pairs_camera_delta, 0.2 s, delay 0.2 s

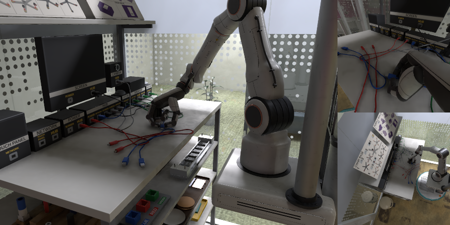R -26 68 1179, -3 97 -22, -100 -1 9, 0, tips 25 51 153, 26 83 155, 9 61 100, -14 57 89, -30 56 80. Base. Camera 415, -1 -95 -30

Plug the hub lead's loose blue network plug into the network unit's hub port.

position x=-16 y=-29 z=-24 rotation rx=-0.1 ry=+0.5 rz=+0.2 thumb thumb_x=+0 thumb_y=+6 thumb_z=-2 index index_x=+1 index_y=-7 index_z=-2 middle middle_x=+0 middle_y=+0 middle_z=-8 ring ring_x=+0 ring_y=+1 ring_z=-7 little little_x=+0 little_y=+2 little_z=-5 | base forward=+0 left=+0 turn_left=+0.0
